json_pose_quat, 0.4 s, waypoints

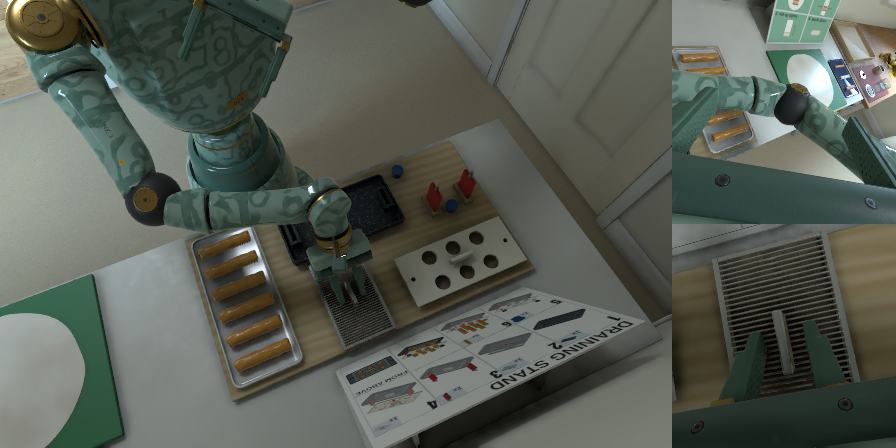R 639 -109 40, 51 -18 -84, -34 -94 0, 34. L 362 -96 421, 28 -82 -50, -78 -50 39, 110. Base. Camera 843 -305 912, -34 28 -89, 68 73 -3
{"right": {"position": [0.639, -0.109, 0.040], "rotation": [0.049, 0.945, -0.164, 0.279], "gripper": 0.034}, "left": {"position": [0.362, -0.096, 0.421], "rotation": [0.379, 0.800, -0.329, 0.328], "gripper": 0.110}, "base": [0.000, 0.000, 0.000]}

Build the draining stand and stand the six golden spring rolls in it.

{"right": {"position": [0.639, -0.109, 0.044], "gripper": 0.000}, "left": {"position": [0.362, -0.097, 0.421]}}
